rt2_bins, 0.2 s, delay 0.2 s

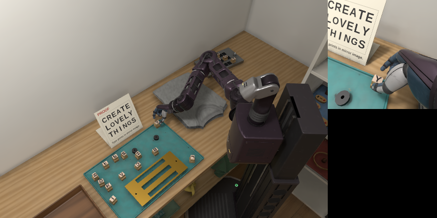R 436 -239 56, 34 31 -89, 68 -74 0, 21, tips 12 16 105, 12 63 106, 5 36 62, -9 34 55, -18 34 49. Base. Camera 384 696 1246, 1 -65 -76, -100 -3 1

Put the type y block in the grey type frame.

0 128 128 122 128 127 128 225 128 130 128 128 126 128 128 128 128 128 128 128 128 128 128 128 128 128
